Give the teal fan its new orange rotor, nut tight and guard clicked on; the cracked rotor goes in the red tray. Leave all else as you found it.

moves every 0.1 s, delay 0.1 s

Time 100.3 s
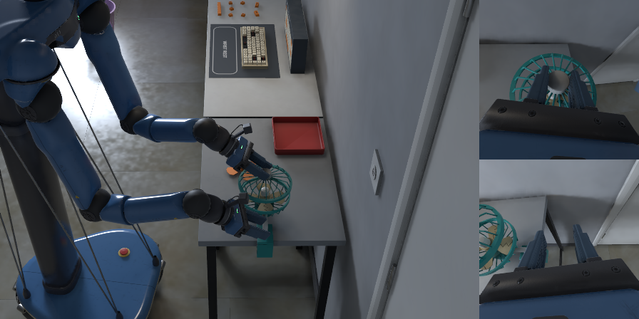C542 R526835549581557514517500401045e404824561 L529828599581555481477500403033e420822655

hold
hold
hold
R501501505499499503500 L500495502
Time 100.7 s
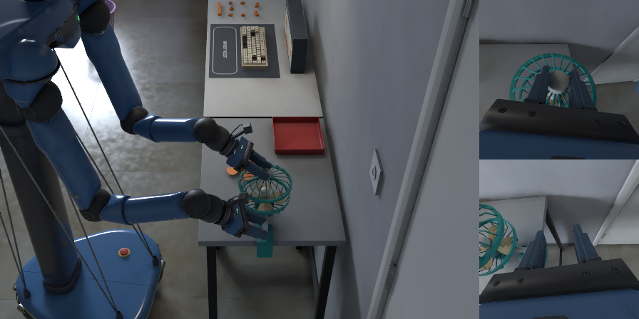C542 R525834549581557514517500401045e404824561 L529828599581555481477500403033e420822655

R501503512498498506500 L499490507500499500500
R501504523497497511500 L497490520500496500500
R501506533495496517500 L494495534500494500500
R501507541493494521500 L492504545500492500500
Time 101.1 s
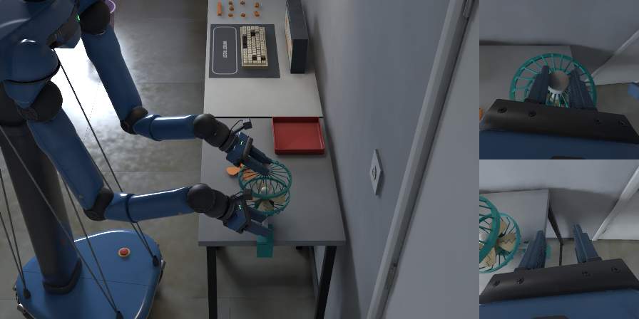C542 R526836556573567515521499402045e411822562 L528824605582555484481500402033e418823657

R501508545493494523500 L492511551500491500500
R502507545493494523500 L492515552500491500500
R502507545493494523500 L492516551500491500500
R501507545493494524500 L491516550501491500500
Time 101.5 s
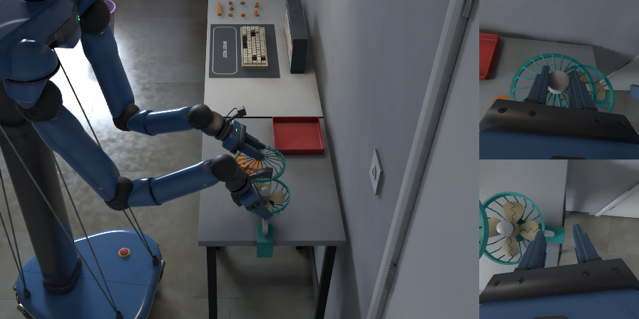C542 R527840578540591510531497405045e428814569 L523831630583555496496500400033e408826667

R500506544493494524500 L491516550501491500500
R500504540494495522500 L491517551500490500500
R500503535495495518500 L491517551500490500500
R500502525496496513500 L491517551501489500500
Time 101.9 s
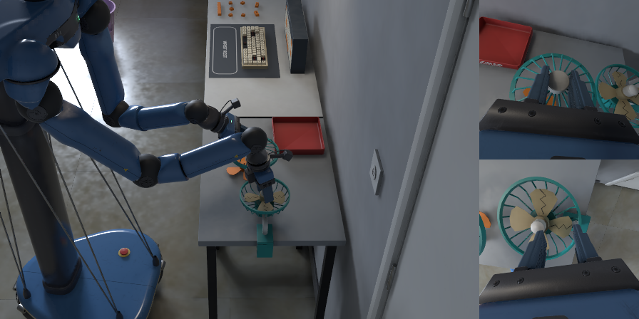C542 R527842594511599503539499408045e445799580 L520837650583555507508500400033e398828673

R499501515498498508500 L490516551501488500500
R499501506 L490516550500488500500
R499500501500500501500 L490515550500488500500
L490516551501488500500
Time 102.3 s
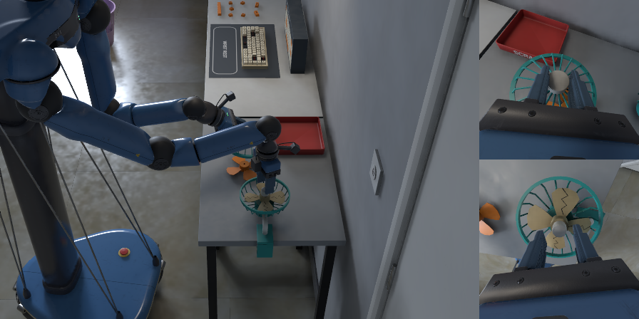C542 R527843600500600500542500409045e449794583 L515845673580556521525500403033e391828675

L490518550501488500500
L491521549501488500500
L491523544500489500500
L493525532500492500500
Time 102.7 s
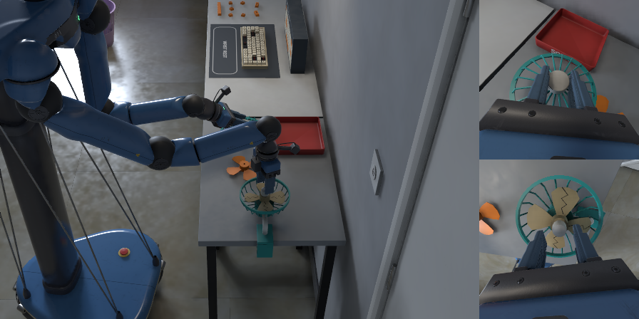C542 R526843600500600500542500409045e449794583 L511855697575555537544501410033e387828674

L496524519501495500500
R500500500 L498519509
L499513502500500500529
L500507499
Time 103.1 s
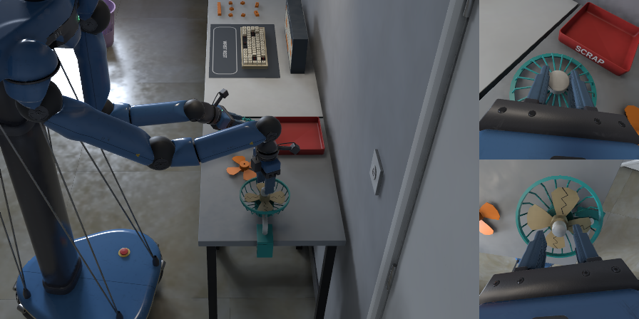C542 R527843600500600500542500409045e449794583 L509863702573555540548502412033e387828674

hold
hold
L500501500
hold
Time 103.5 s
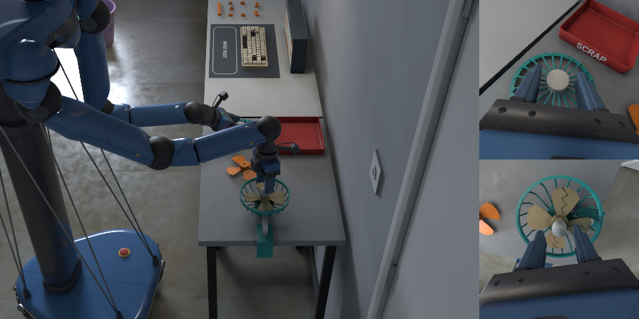C542 R526843600500600500542500409045e449794583 L509864702573555540547501412062e387828674

hold
hold
R500503500 L500494500
R500507500 L499487500
R500511500 L493479497499499500500
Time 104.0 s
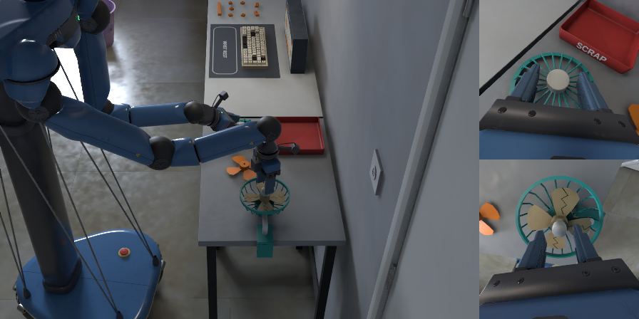C542 R527844600500600500542500409045e449794583 L509862702573555540547501412062e386828674

R500513500 L487475493
R499511499 L487479493499499499500
R499508499 L490487495
R500504500 L495494498
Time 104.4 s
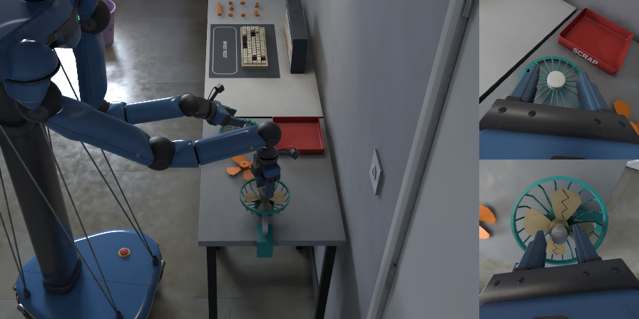C542 R526849600500600500542500409045e449794583 L504853699573555540549500413062e382827674

hold
hold
R500500500500500500460
R499500500500500500460
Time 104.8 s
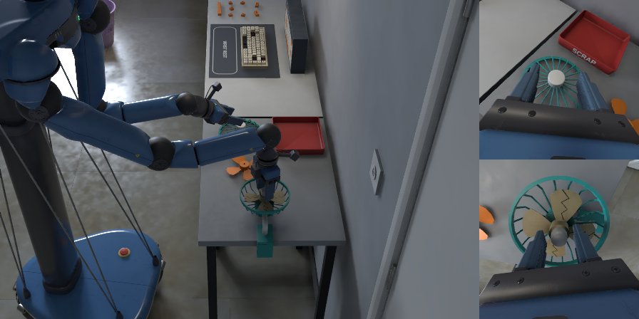C542 R527850600500600500542500409045e449794583 L504852699573555540549500413062e382827674

R499500500500500500460
hold
R500500500500500500465
hold
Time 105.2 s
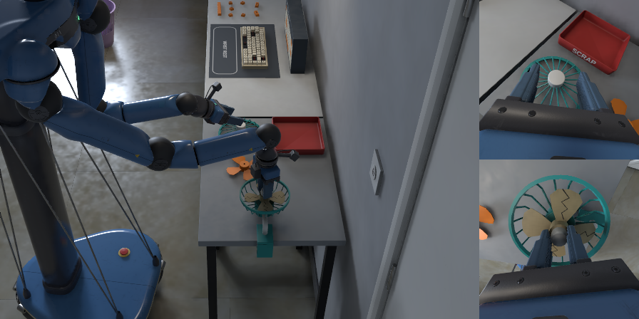C542 R527850600500600500542500409024e449794583 L504852699573555540549500413062e382827674

hold
hold
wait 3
R500499500500477500500
R500499500500453500500
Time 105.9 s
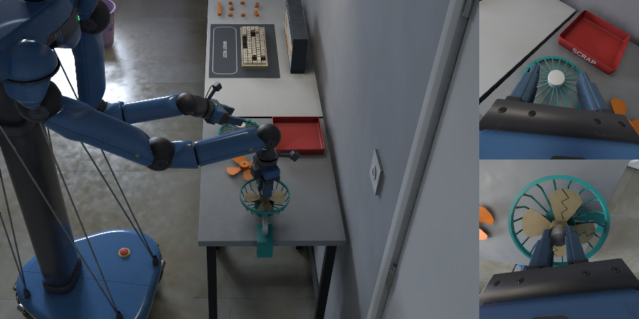C542 R527850600500600500562500421024e449794583 L504852699573555540549500413062e382827674

R500499500500445500500
R500499501500445500500
R500499501500445500500
R500499501500445500500
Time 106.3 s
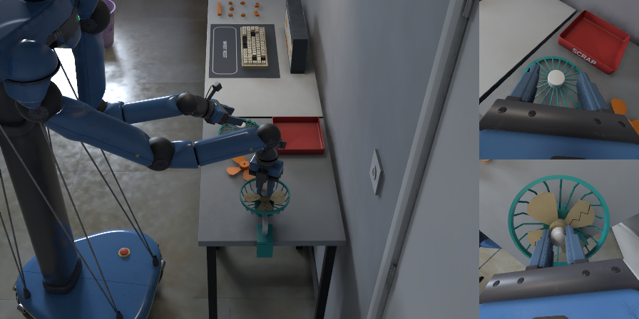C542 R527850600500600500599500483024e449794583 L504852699573555540549500413062e382827674

R500499501500445500500
R500499501500445500500
R499499501500445500500
R499499501500445500500
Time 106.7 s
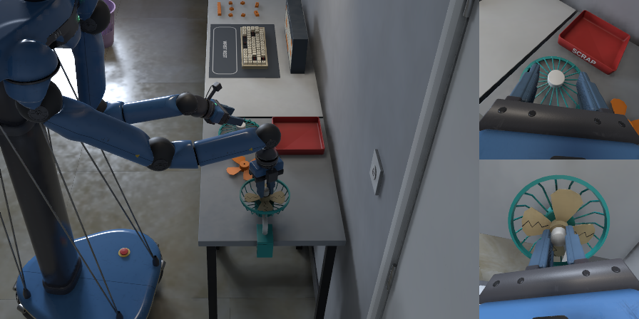C542 R527850600500600500571500570024e448795583 L504852699573555540549500413062e382827674

R499499501500445500500
R499499501500446500500
R499499500500446501500
R499499500500445501500
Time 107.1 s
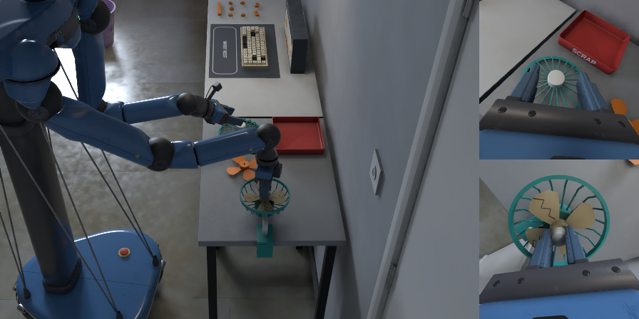C542 R527850600500600500496500600024e449795583 L504852699573555540549500413062e382827674

R499499500500445500500
R499499500500445500500
R499499500499445500500
R499499500499445500500
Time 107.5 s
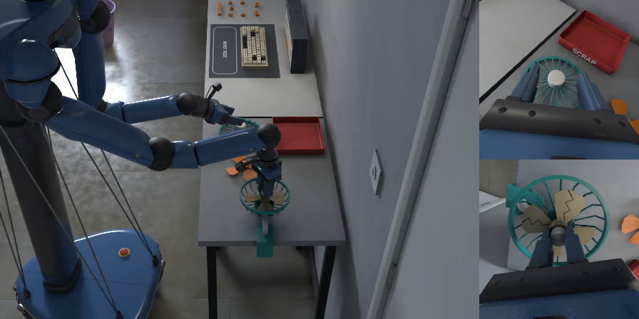C542 R527850600500600500430500571024e449795583 L504852699573555540549500413062e382827674

R499499500500445500500
R499499500500445500500
R499499500500446500500
R500499500500446500500
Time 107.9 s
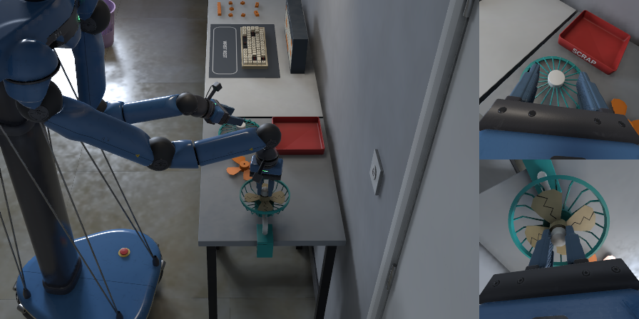C542 R527850600500600500400500496024e449794583 L504852699573555540549500413062e382827674

R500499500500445499500
R500499500500445499500
R500499500500445500500
R500499500500445500500
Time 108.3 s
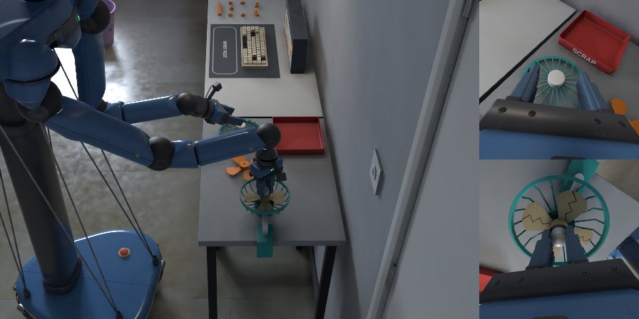C542 R527850600500600500436500423024e449794583 L504852699573555540549500413062e382827674

R500499500500445499500
R500499500500449500512
R500499500500468500500
hold
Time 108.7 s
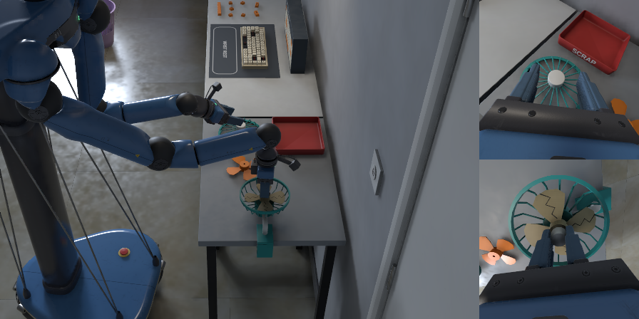C542 R526850600500600500499500400024e449794583 L504852699573555540549500413062e382827674

hold
R500500500
hold
R500500500500504500500
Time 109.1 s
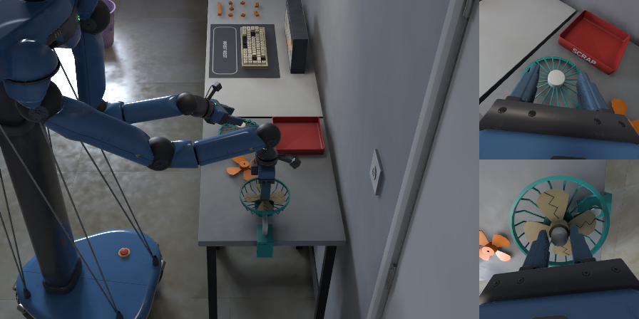C542 R527850600500600500500500400036e449794583 L504852699573555540549500413062e382827674

R500500500500523500500
R500500500500544500500
R499500500500553500500
R499499500500554500500
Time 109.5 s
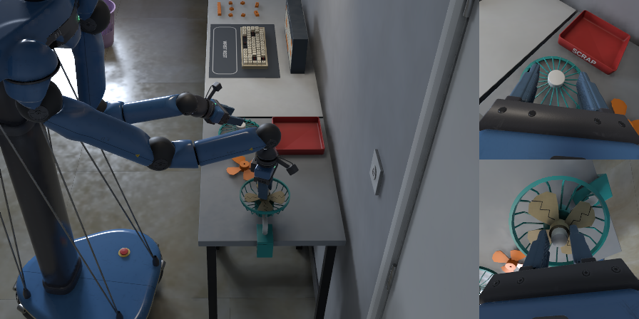C542 R527850600500600500439500421036e449794583 L504852699573555540549500413062e382827674

R500499500500555500500
R500500500500555500500
R500500500500555500500
R500500500500554500500
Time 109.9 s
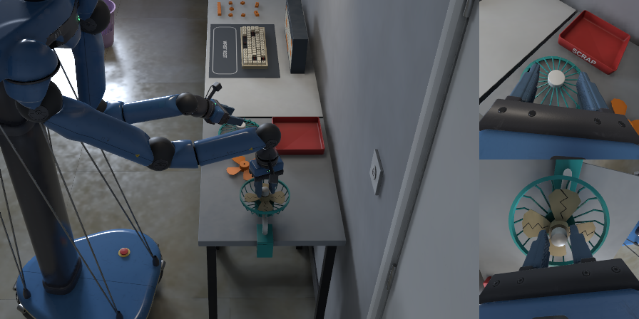C542 R527850600500600500402500482036e449794583 L504852699573555540549500413062e382827674

R500499500500555500500
R500499500500555500500
R500500500500555500500
R499500500500555500500
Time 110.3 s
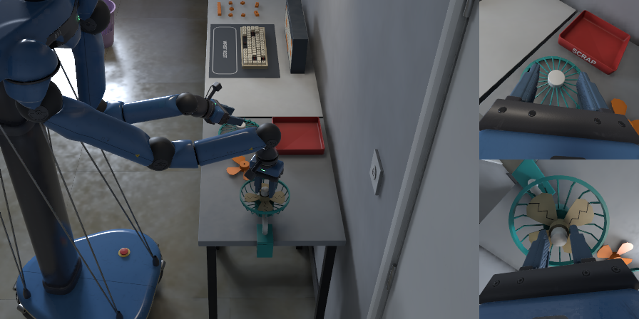C542 R527850600500600500428500569036e449794583 L504852699573555540549500413062e382827674

R499500500500554500500
R500500500500554500500
R500499500500555500500
R500499500500555500500
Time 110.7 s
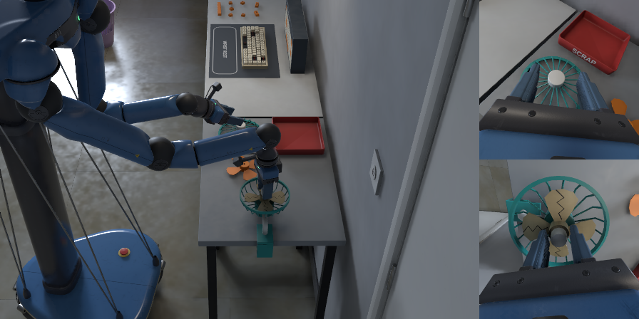C542 R527850600500600500492500600036e449794583 L504852699573555540549500413062e382827674

R500500500500555500500
R500500500500555500500
R500500500500555500500
R500500500500554500500
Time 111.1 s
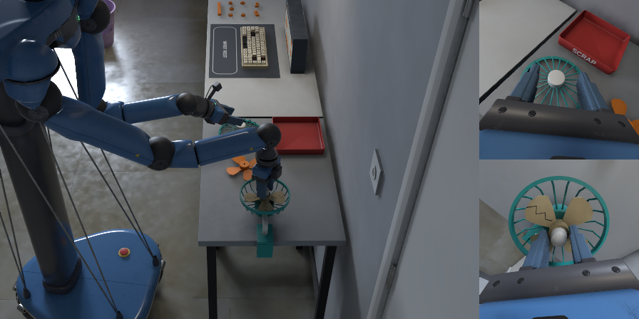C542 R527850600500600500576500565036e449794583 L504852699573555540549500413062e382827674

R500499500500554499500
R499499500500555499500
R499500500500555500500
R500500500501555500500
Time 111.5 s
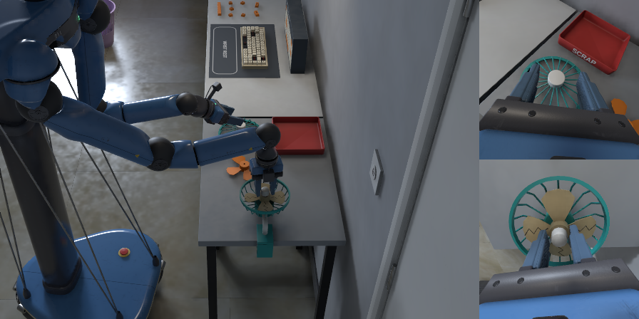C542 R527850600500600500599500487036e448795583 L504852699573555540549500413062e382827674

R500500500500555500500
R500500500500555500500
R500499500500554500500
R500499500500551500500
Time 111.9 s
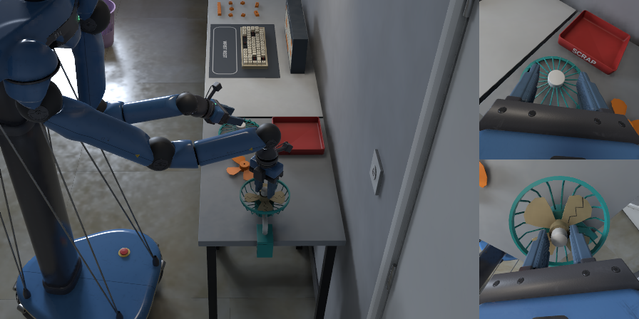C542 R527850600500600500565500424036e449794583 L504852699573555540549500413062e382827674

R500500500500532500500
hold
hold
R500499500500500500464
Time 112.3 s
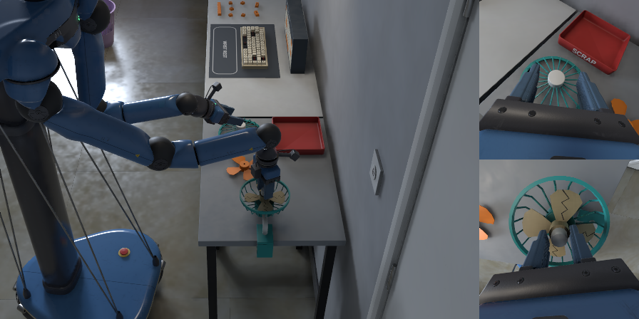C542 R527850600500600500541500409036e449794583 L504852699573555540549500413062e382827674

hold
hold
R499500500
hold
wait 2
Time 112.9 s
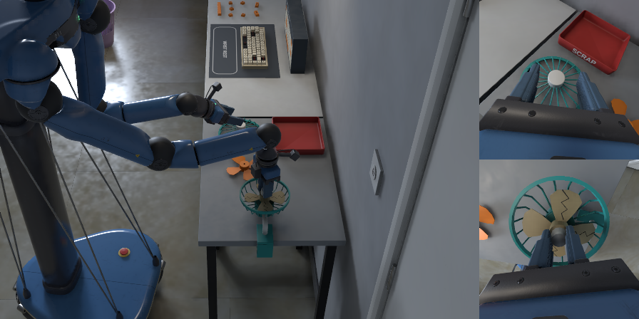C542 R527850600500600500541500409025e449794583 L504852699573555540549500413062e382827674

hold
R499500500500477500500
R499500500500453500500
R499500500500446500500
R499500500500445500500
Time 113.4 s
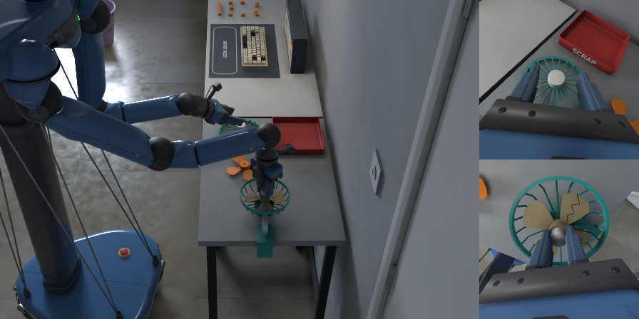C542 R527850600500600500589500454025e449794583 L504852699573555540549500413062e382827674

R500500500500445500500
R500500500500446500500
R500500500500446500500
R500500500500445500500
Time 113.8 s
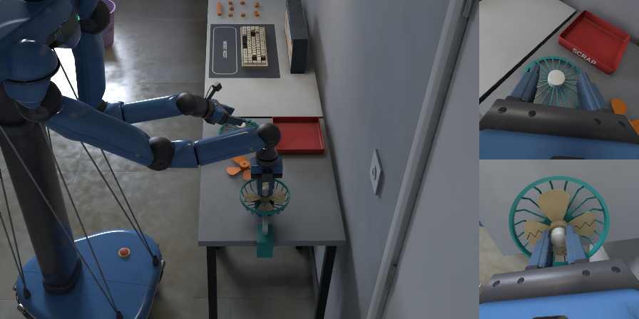C542 R527850600500600500597500524025e449794583 L504852699573555540549500413062e382827674

R500500500500445500500
R500500500500445500500
R500500500500445500500
R500500500500445500500
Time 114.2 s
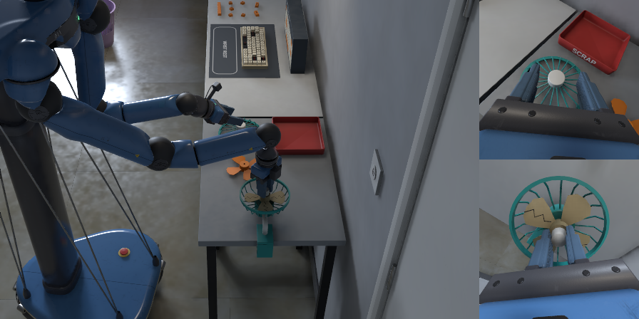C542 R527850600500600500546500589025e449794583 L504852699573555540549500413062e382827674

R500500500500445500500
R500500500500445500500
R500500500500445500500
R500500500500445500500
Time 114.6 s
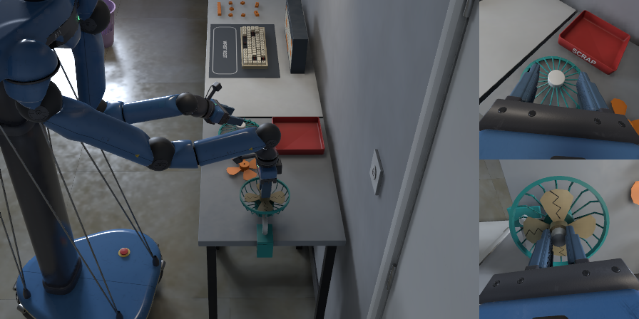C542 R527849600500600500455500590025e449794583 L504852699573555540549500413062e382827674

R500500500500446500500
R500500500500446500500
R500500500500445500500
R500500500500445500500
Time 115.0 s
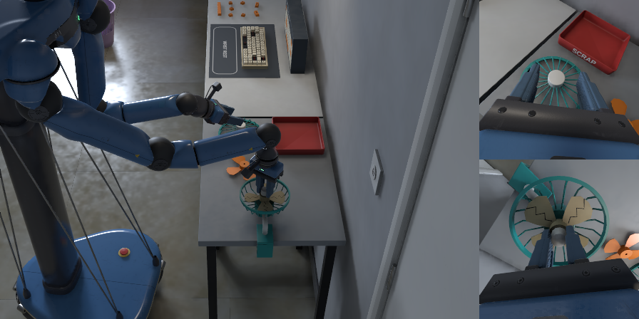C542 R527849600500600500407500537025e449794583 L504852699573555540549500413062e382827674

R500500500500445500500
R500500500500445500500
R500500500500445500500
R500500500500445500500
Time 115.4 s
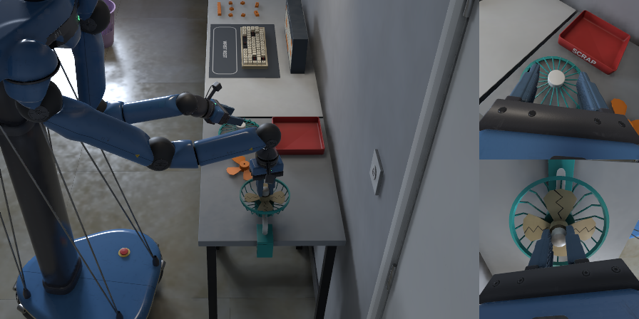C542 R527849600500600500416500446025e449794583 L504852699573555540549500413062e382827674

R500500500500445500500
R499500500500446500500
R499500500500446500500
R499500500500449500511
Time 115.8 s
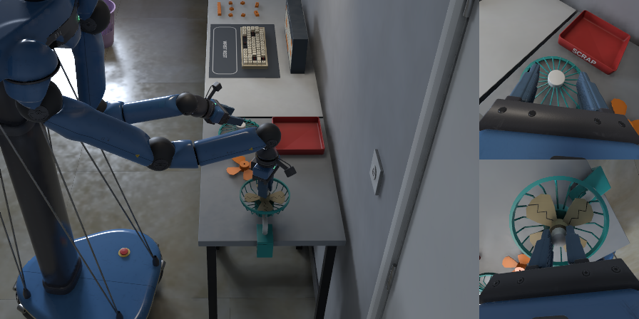C542 R527849600500600500472500404025e449794583 L504852699573555540549500413062e382827674

R499500500500468500500
R499500500500489500500
hold
hold
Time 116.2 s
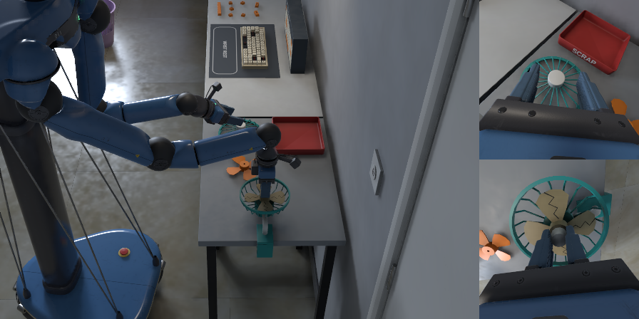C542 R527849600500600500501500400025e449794583 L504852699573555540549500413062e382827674

hold
hold
hold
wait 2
R501500500500504500500
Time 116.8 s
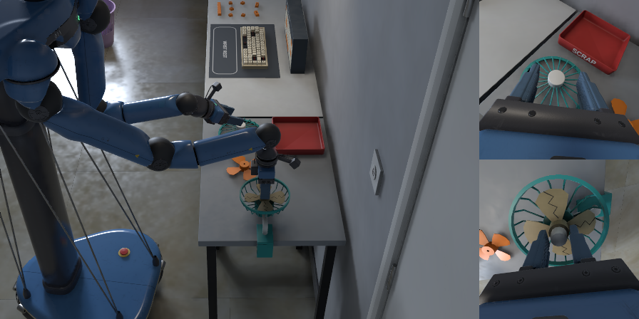C542 R526849600500600500501500400036e448795582 L504852699573555540549500413062e382827674

R500500500500523500500
R500499500500544500500
R500499500500553500500
R500499500500554500500
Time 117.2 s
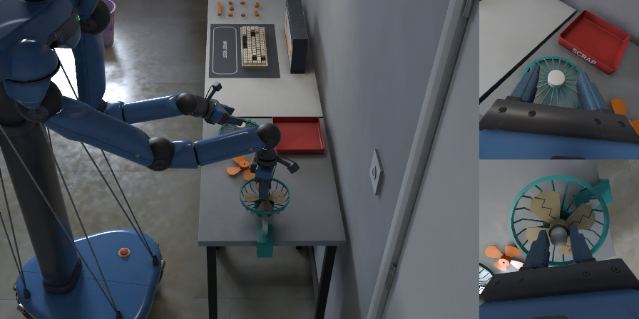C542 R527849600500600500448500415036e449794583 L504852699573555540549500413062e382827674

R500500500500554500500
R500500500500555500500
R500500500500555500500
R499500500500555500500
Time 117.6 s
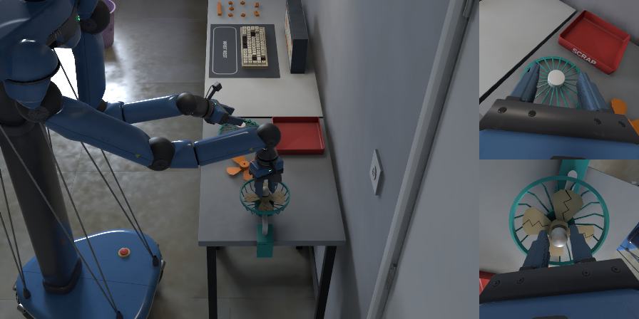C542 R527849600500600500404500472036e449794582 L504852699573555540549500413062e382827674

R499500500500555500500
R500499500500555500500
R500499500500554500500
R500500500500554500500
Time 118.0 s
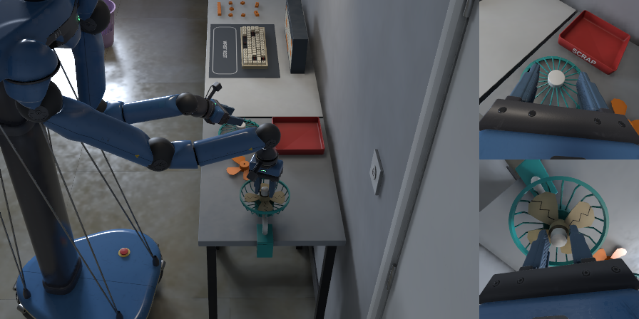C542 R527849600500600500415500552036e448795582 L504852699573555540549500413062e382827674

R500500500500555500500
R500500500500555500500
R500499500500555500500
R500499500500555500500
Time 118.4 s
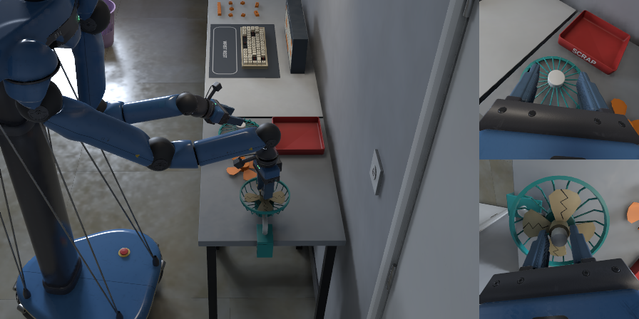C542 R527850600500600500482500598036e449794583 L504852699573555540549500413062e382827674

R500500500501555500500
R499500500501554500500
R499500500500554500500
R500500500500555500500
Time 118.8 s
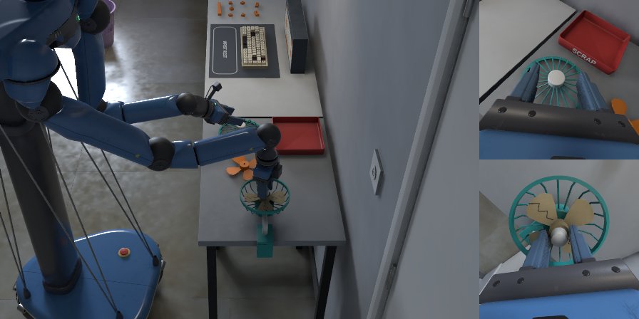C542 R527849600500600500560500580036e448795582 L504852699573555540549500413062e382827674

R500499500500555500500
R500499500500555500500
R500500500500555500500
R500500500500554500500
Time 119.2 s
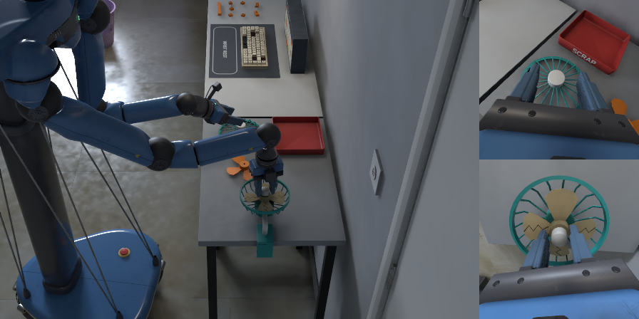C542 R527849600500600500600500508036e449794583 L504852699573555540549500413062e382827674

R500499500500555500500
R500499500500555500500
R500500500500555500500
R500500500500551500500
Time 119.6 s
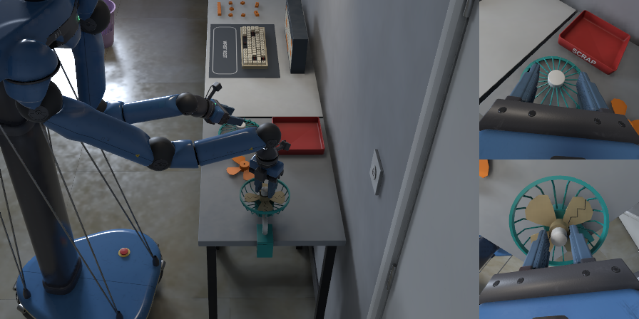C542 R527849600500600500573500431036e449794583 L504852699573555540549500413062e382827674

R500500500500531500500
R500500500500511500500
hold
R499499500500499500464
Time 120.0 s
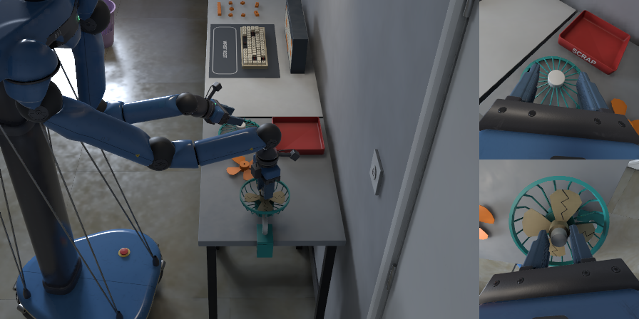C542 R527850600500600500541500409036e449794583 L504852699573555540549500413062e382827674

hold
hold
R500500500
hold
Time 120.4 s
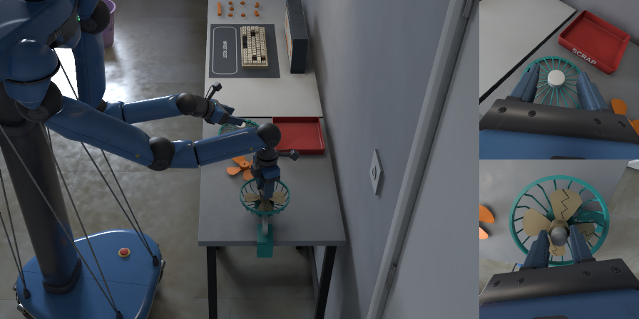C542 R527849600500600500542500409025e449794583 L504852699573555540549500413062e382827674

hold
hold
hold
R500500500500477499500
R500500500500454499500
